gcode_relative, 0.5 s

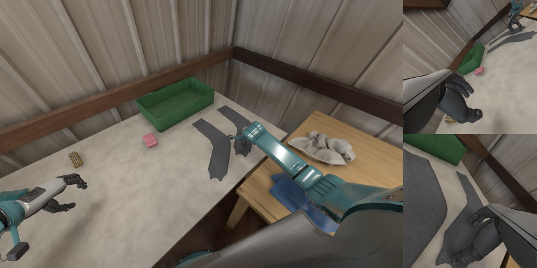R 493 -410 17, 0 -1 -100, 78 -63 0, 79, tips 15 0 124, 21 93 125, 4 94 125. L 435 264 143, 21 -15 -97, -79 56 -26, 41, tips 15 -19 125, 21 -74 125, 4 -74 125. Base. Head -22 48. Camera 118 -30 634, 62 -25 -74, -38 -93 0

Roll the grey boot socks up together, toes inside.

T1 G91 G1 X0.1 Y-0.1 Z-3.3 A0.0 B0.0 C0.0 S32.4
T1 M100 (thumb) 0.0 23.7 -1.1
T1 M100 (index) -1.0 -20.9 -0.9
T1 M100 (middle) 0.0 -17.1 -0.8
T2 G91 G1 X0.0 Y0.0 Z0.0 A0.0 B0.0 C0.0 S40.3
